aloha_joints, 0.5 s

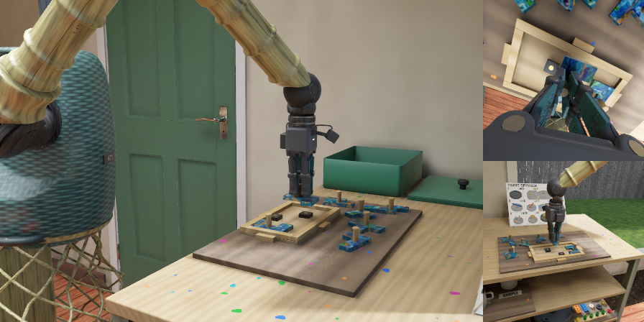R joints 137 12 34 104 -42 -50 62, 714 -38 101, 1 0 -100, -22 -98 0, 8. Torso joints 570. Base. Camera 793 -1139 370, -20 96 -18, 98 20 -1
[2.388, 0.216, 0.589, 1.821, -0.736, -0.870, 1.085, 0.07, 0.570, 0.000, 0.000, 0.000]

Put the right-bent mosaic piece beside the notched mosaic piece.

[2.385, 0.206, 0.574, 1.823, -0.725, -0.849, 1.125, 0.00, 0.570, 0.000, 0.000, 0.000]
